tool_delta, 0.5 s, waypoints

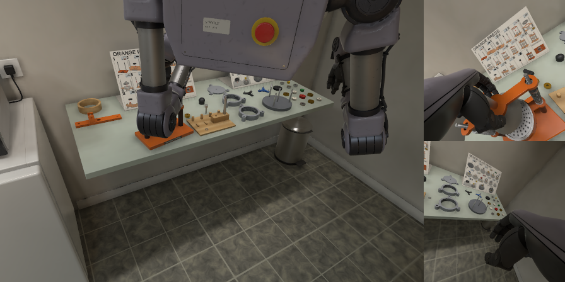R 486 396 938, -3 100 1, 17 -1 99, 31, tips 15 24 124, 22 69 125, 5 70 126, -11 40 66, -27 38 59. L -175 455 1009, 0 100 1, 63 1 -77, 43, tips 15 -16 124, 23 -74 125, 5 -75 126, -12 -43 56, -28 -40 50. Base. Camera 1479, 3 58 81, 100 -6 0

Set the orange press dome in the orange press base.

R500500500500500500501t500500500i500499500m500500500r500500500l500500500 L501499502500499499485t502470492i499514497m500517494r500500500l500500500 B500500500
